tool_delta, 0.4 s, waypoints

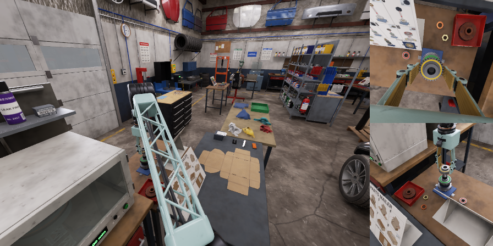R -372 754 1033, 0 100 0, -39 0 -92, 81. Camera 989, 0 43 90, 100 0 0

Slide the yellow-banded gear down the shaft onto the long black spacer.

R500499530500500500486
